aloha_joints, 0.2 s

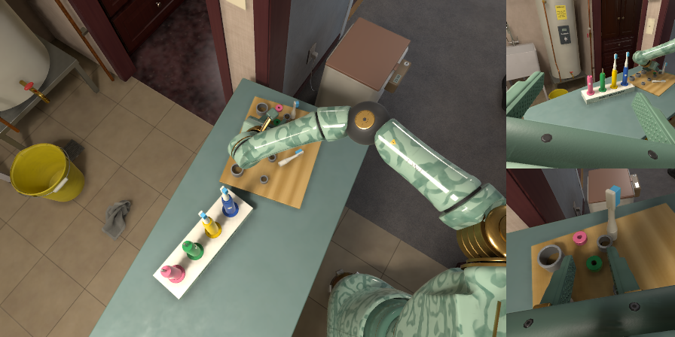R joints 99 49 -119 65 103 -123 -6, 503 -583 910, -29 -76 -58, -94 35 1, 40. L joints 16 62 24 136 -89 53 -42, 427 233 1209, 60 -79 -7, -78 -57 -28, 110. Torso joints 289. Base. Camera 487 -94 1781, 7 -35 -93, -99 -11 -3
[0.273, 1.081, 0.418, 2.380, -1.546, 0.933, -0.727, 1.00, 1.732, 0.848, -2.081, 1.143, 1.795, -2.146, -0.112, 0.36, 0.289, 0.000, 0.000, 0.000]

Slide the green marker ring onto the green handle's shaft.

[0.273, 1.081, 0.418, 2.380, -1.546, 0.933, -0.727, 1.00, 1.702, 0.850, -2.079, 1.132, 1.758, -2.104, -0.118, 0.36, 0.289, 0.000, 0.000, 0.000]
